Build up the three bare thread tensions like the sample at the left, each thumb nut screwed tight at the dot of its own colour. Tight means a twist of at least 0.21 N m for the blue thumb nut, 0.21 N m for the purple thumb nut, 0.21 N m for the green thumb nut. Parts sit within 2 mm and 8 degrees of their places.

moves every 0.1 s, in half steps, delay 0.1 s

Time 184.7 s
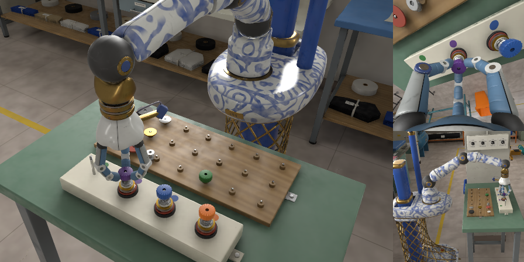C538 R469628385500600500499500400023t500481646i518510645m483509646e518554448

R502496499500610500500
R502496499500610500500
R502496499498610501500
R502496499499610503500e516508488
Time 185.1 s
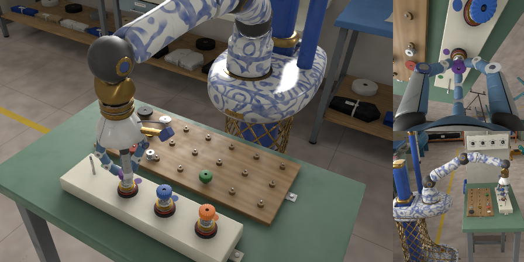C538 R469628385500600500425501433023t500481646i518510645m483510646e521556446

R502496499499610503500
R502496499498610501500
R500496500498610501500
R499496498498610501500
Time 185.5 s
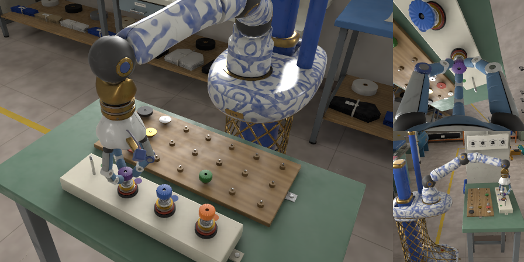C538 R469628385500600500401500510023t500481645i518510645m484511646e524557444

R499496498498612501500i469487481m527480479
R499496498499606503500i468491481m525476479e513514490
R499496498501580502500t500522488i466492481m523474480
R498496501500554500500i466493480m522472479
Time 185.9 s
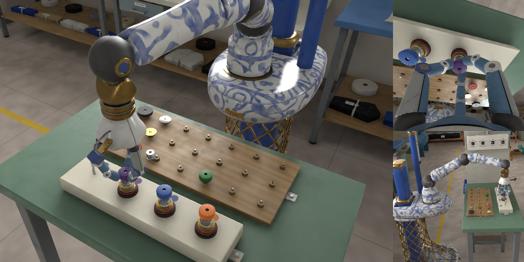C538 R469628385500600500439500580023t500482645i521505645m488516645e526560442

R500500500500498500500i465494480m521471479
Ri465495480m520470479
hold
Ri465495480m521470479
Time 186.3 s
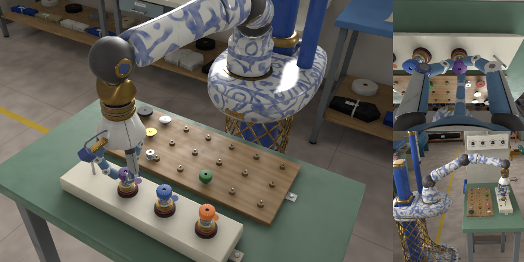C538 R469628385500600500449500586023t500482645i520506645m487515646e526560442

hold
Rt501519489i468492481m523473479
Rt500509496i484498494m511489494
Rt500499500i500500501m500500501
Ri501501500m499500500
Rt500499500m498500500
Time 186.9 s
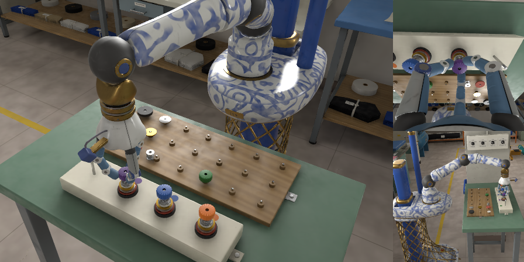C538 R469628385500600500449500586025t500481645i521507646m486516646e526560442

Rt500498500i500502499m498500499
Rt500497500i501502500m497500500
Ri502502500m497500500
Rm498500500
Rt500499500i500501500m498500500
